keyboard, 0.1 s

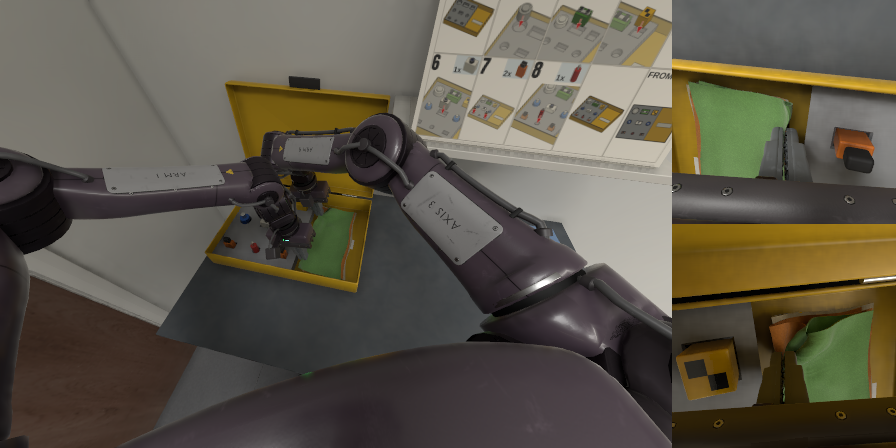R -55 559 486, 23 97 4, 95 -21 -23, 2. L -93 558 321, 20 98 -5, -95 21 22, 2. Base. Head -15 52. Camera 599, 0 79 61, 100 0 0

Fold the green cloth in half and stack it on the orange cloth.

R> x1 L> z3
